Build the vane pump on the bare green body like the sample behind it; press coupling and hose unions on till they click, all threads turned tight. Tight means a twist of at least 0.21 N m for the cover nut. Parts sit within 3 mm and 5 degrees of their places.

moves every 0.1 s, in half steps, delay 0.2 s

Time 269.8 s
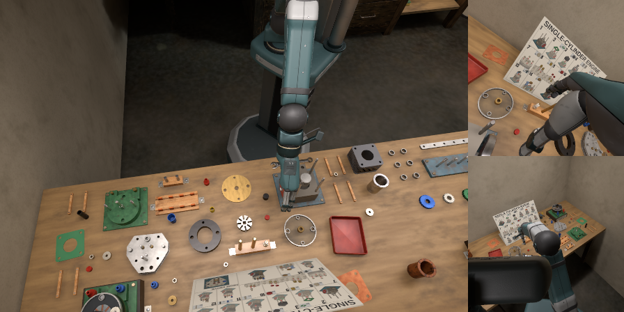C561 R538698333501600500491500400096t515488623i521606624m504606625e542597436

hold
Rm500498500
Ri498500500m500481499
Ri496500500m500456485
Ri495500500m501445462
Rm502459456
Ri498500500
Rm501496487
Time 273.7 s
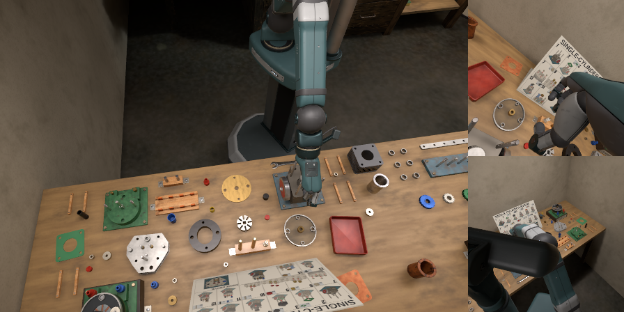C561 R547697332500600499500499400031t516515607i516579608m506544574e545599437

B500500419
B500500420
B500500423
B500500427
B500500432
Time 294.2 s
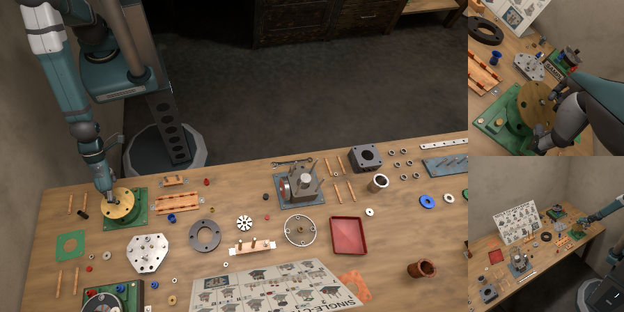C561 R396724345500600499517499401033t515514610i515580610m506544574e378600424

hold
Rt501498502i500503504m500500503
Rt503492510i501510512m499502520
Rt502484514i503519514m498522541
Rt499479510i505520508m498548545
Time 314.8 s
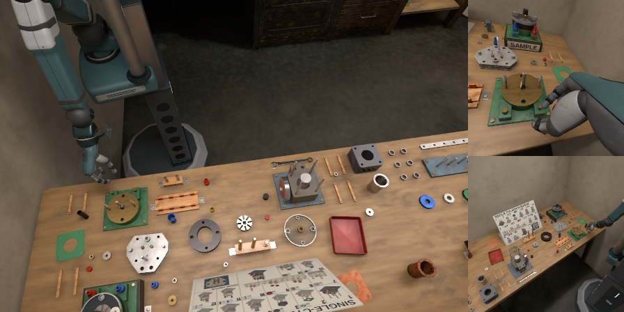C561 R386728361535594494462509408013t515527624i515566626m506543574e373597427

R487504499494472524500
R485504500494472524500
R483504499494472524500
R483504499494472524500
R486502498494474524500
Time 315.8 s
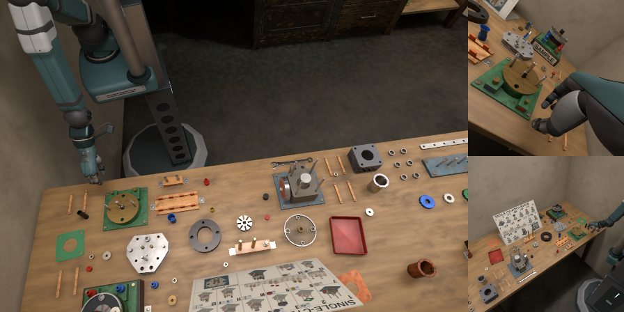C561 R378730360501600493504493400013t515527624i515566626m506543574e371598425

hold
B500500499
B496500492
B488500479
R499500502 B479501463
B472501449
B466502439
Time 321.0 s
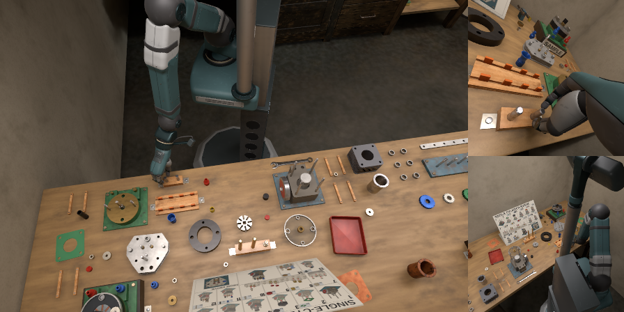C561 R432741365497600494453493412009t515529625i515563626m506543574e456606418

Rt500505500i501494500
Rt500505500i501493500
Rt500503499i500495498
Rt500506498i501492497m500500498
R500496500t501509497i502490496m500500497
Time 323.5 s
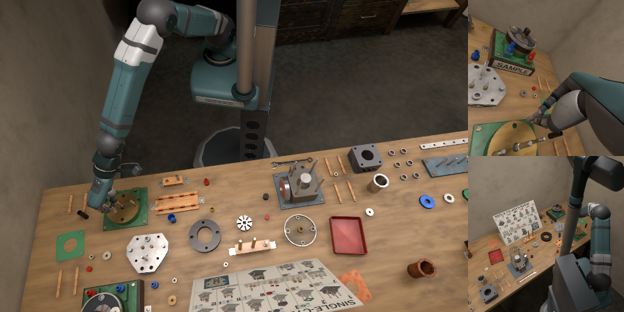C561 R399715327496600494447493415001t515534625i516555626m506545563e450612416

R498556495
R498560495
R499552497
R500536500
R502518501
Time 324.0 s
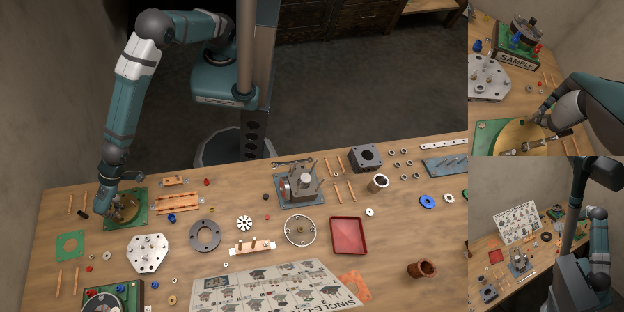C561 R398727326496600494447493415001t515534625i516555626m506545563e448618412

hold
hold
hold
R497504501500502500500
R496510500498502499500
R497510501
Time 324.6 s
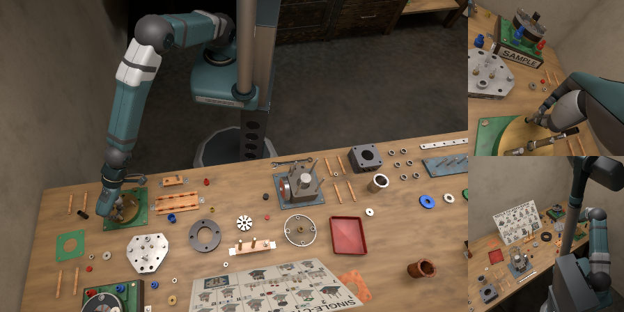C561 R398730326496600494447493415001t515534625i516555626m506545562e447621411

R500504500
R502502501
R503502499
R502502501
R498502504
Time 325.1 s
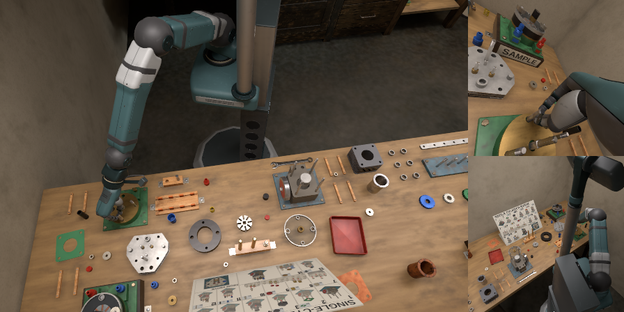C561 R398732326497600493447493416001t515534625i516555626m506545562e446622410

R497502503
R496504500
R499504497501500498500
R502504496
R503504499
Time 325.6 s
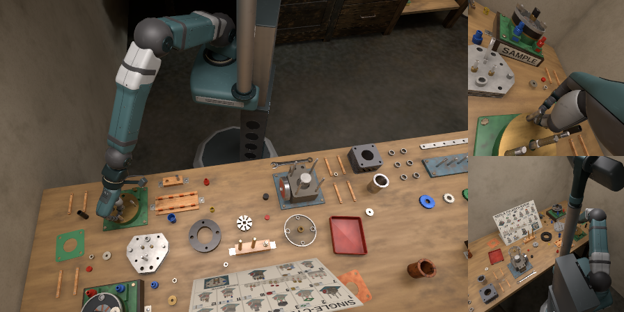C561 R398733326496600494447493416001t515534625i516555626m506545562e446623410

R504504502
R503506503
R501506503
R499508502500500500500
R497508501
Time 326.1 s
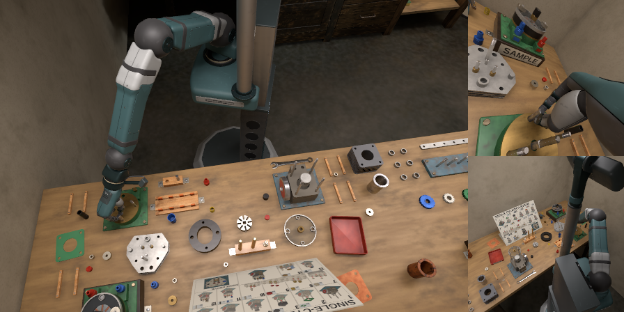C561 R398733325497600494446493416001t515535624i516555626m506545562e446623410

hold
hold
Rt503509497
hold
hold
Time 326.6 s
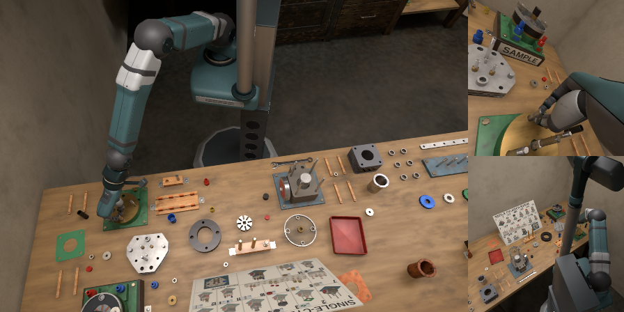C561 R398734325497600494446493416001t515535624i516555626m506545562e446623410

R500502500
Rt501507498i501493497
Rt500502499i500498499
Rt500499500i500501500
Rt500497500i499503500
R500500500t500495500i499505500
Rt500491500i499511499m500499505
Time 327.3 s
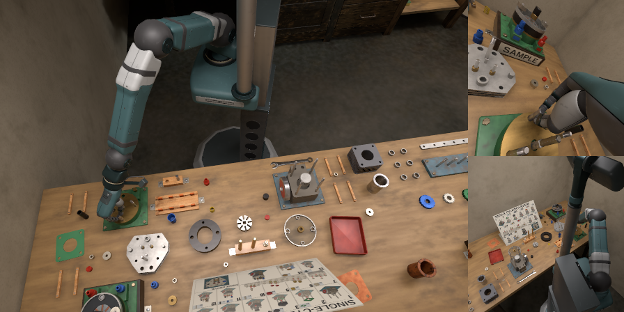C561 R398734325497600494446493416003t515533624i516557626m506545562e446623410

Rt500495500i499508499m500499504
Rt500499500m500499508
R499496502t500502500i500501500m500500505
R499486502i500499500m500501504
R500474500m500500502
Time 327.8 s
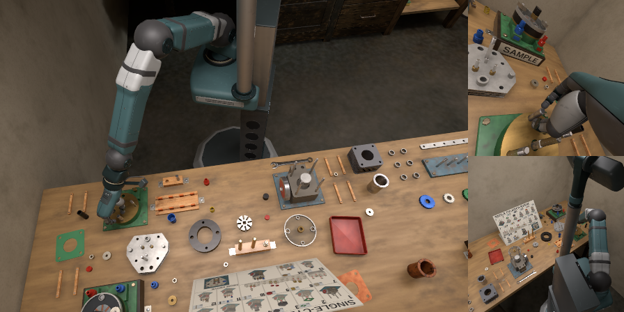C561 R398734325497600494446493416013t515527624i515566625m506543569e446623410

R502472501i500499500m500500502
R502476501m500500502
R500486500m500500502
Rm500500502
hold
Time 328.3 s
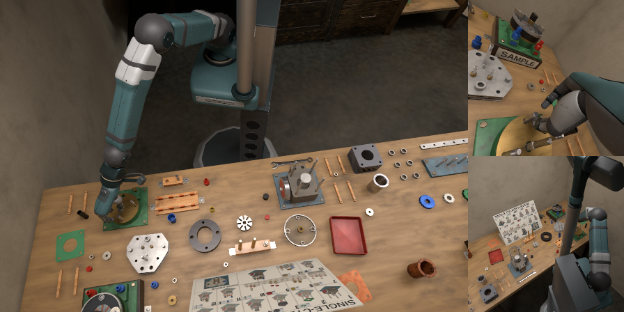C561 R398728325497600494446493416012t515528624i515566625m506544572e447620411

hold
R495502491
R488504482503498499500
R486506476
R489506480503498499500
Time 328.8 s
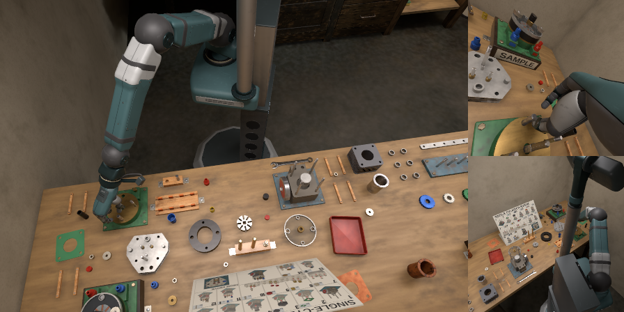C561 R397728324497600495447494416012t515528624i515566625m506543574e446622411

R493510490
R497516497
R501520503
R505522504
R505522504t499498501
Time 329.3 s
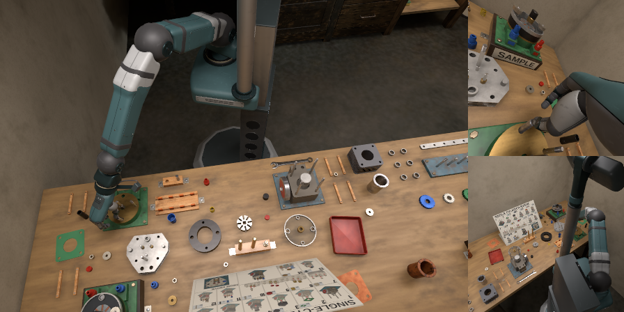C561 R395730321497600496447495415010t516530624i515566625m506543574e446625409

R501522503
R499526502
R499532502t500498501
hold
Rt500497501
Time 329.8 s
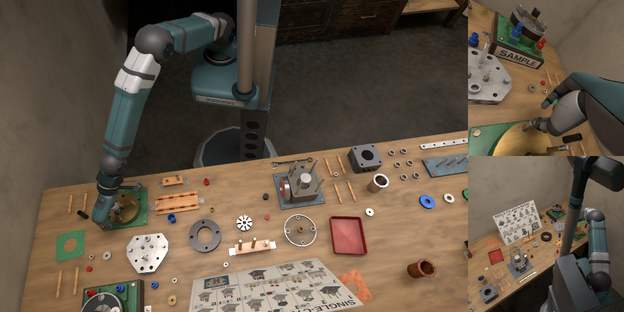C561 R396732321497600496447495415011t515529624i515566625m506543574e445627408

hold
hold
R498516504
R500500504
R501486507t501496501
R505474513
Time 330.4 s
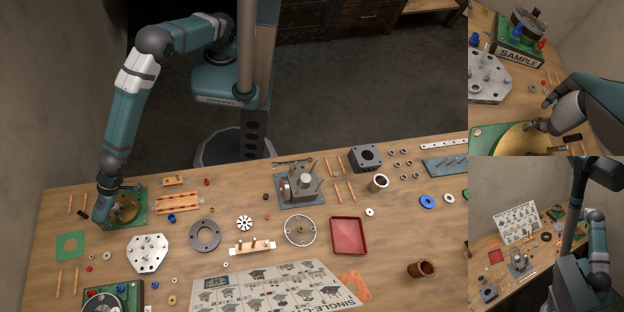C561 R396732321498600497447496415011t515529624i515566625m506543574e446626408

R511478520t500501500
R514490524
R509500515
R504500506
hold
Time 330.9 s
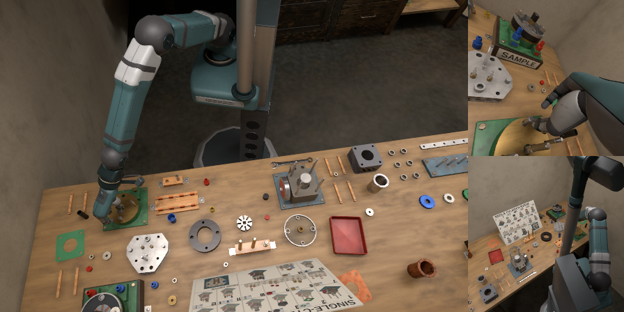C561 R398728325497600496447495415013t515527625i515566625m506543574e447621411

hold
R513486515t500499499i500501500
R531472529500498500500
R550468546499496502500
R562474558499496502500
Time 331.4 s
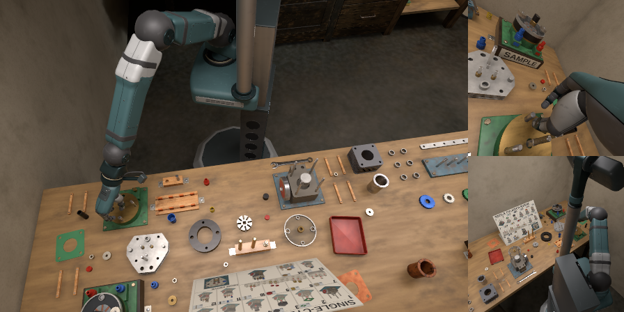C561 R400727327498600496448495415012t515528624i515566625m506543574e448618412

R570482564500496500500
R574488565500494500500
R574494565500494500500
R574500565501494498500
R574508565501494498500
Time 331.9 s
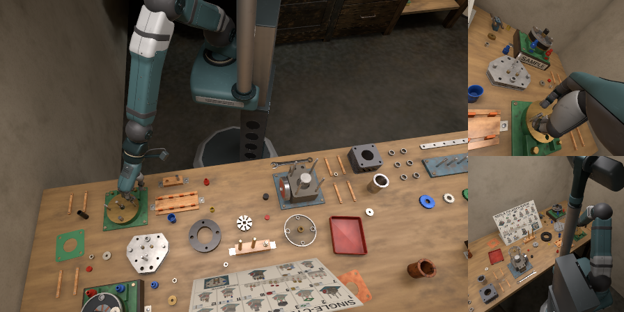C561 R417721343496600494452493413013t515527624i515567625m506543574e456603421

R572518565500492500500
R569530561500492500500
R565536555500492500500
R552532545501494498500
R540524533501496498500
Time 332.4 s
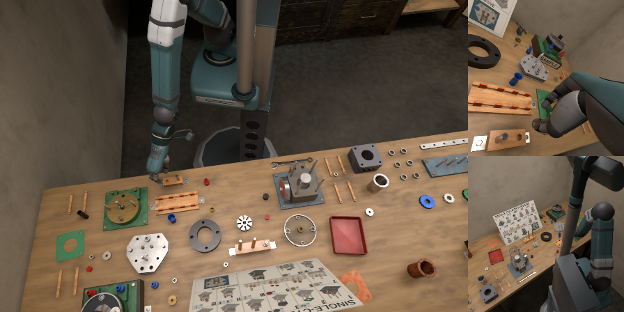C561 R438726362497600493458492410013t515527624i515567625m506543574e464596427

R521514518
R508506506500498500500
hold
hold
R501524498
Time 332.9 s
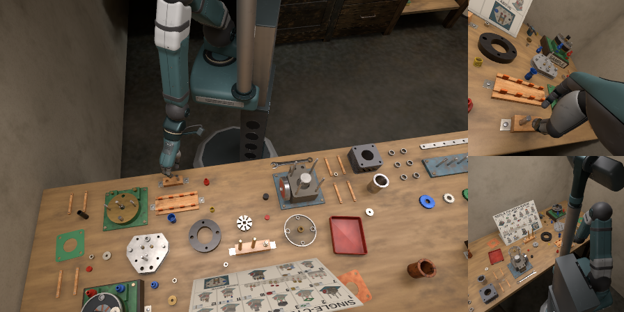C561 R443730366497600493460493409013t515527624i515567625m506543574e465597425

R501548498
R501554498
R501542498
R502522501
hold
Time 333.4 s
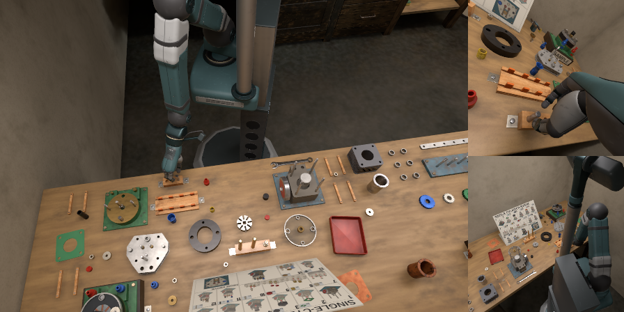C561 R443740366497600493460493409013t515527624i515567625m506543574e462604418

hold
R500500500
Rt500504500i500496500
hold
Ri500496500
Rt500503500i500496500
Ri500496500
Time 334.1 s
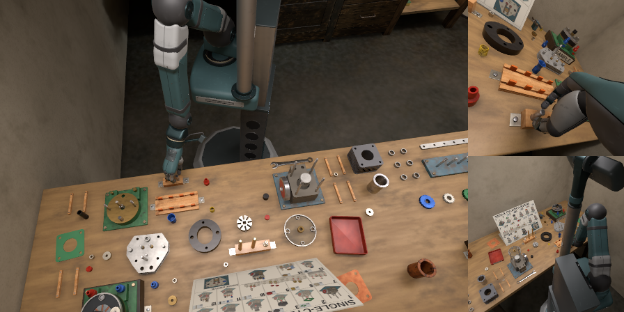C561 R443741366497600493460493409010t515529624i515564625m506543574e461605417

Rt500503500i500495500
Rt500503500i501495500
Ri501495500
Rt500499500i500498500
Rt500503499i500496498m500500499
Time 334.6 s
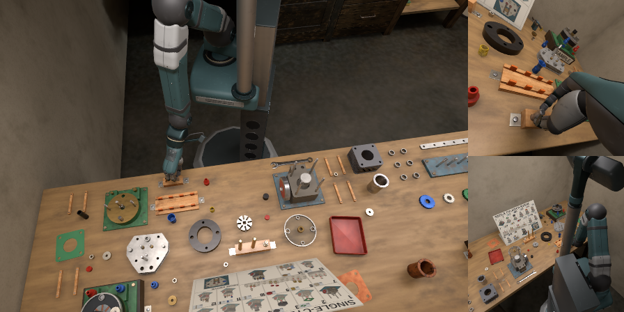C561 R443741366497600493460493409003t515533624i516558626m506543574e461605417

Rt501507498i501493497m500500497
Rt501509498
R498496499i501494498m500500497
R488474497500502500500m500500497
R474450491500504500500m500500497
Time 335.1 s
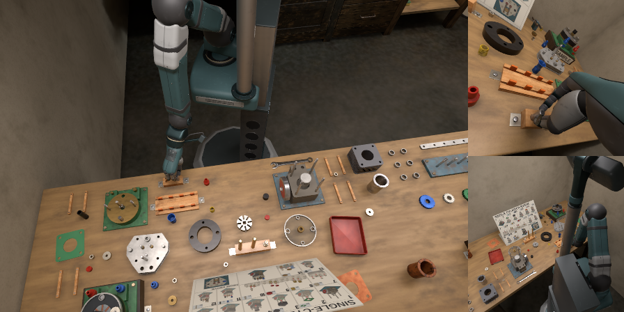C561 R443741366497600493460493409001t515534624i516556625m506544572e461605417

R447442481500508500500i501493498m500500497
R423446472500514500500
R406462465500516500500m500500497
R401478463500514500500
R396492463500514500500
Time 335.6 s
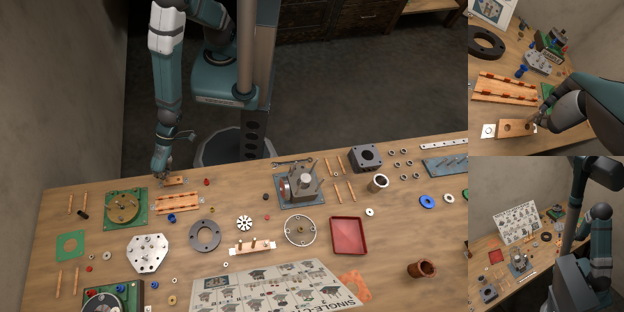C561 R433730362497600494454493411001t515534624i516556625m506544568e461599424

R395498465500514500500m500500497
R395500465500512500500
R402502465499512502500
R425512476499508502500
R454520486499506502500
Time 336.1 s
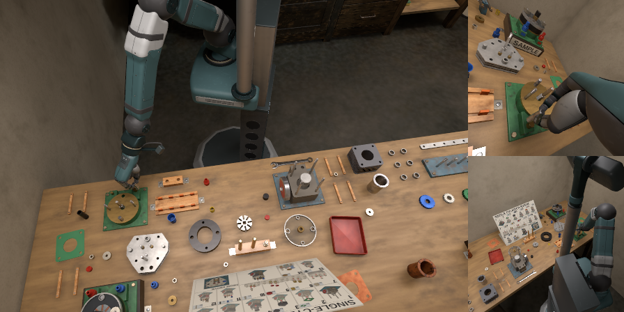C561 R404727351497600495442494419001t515534624i516556625m507544564e449607422

R478514495
hold
R499500502
hold
hold
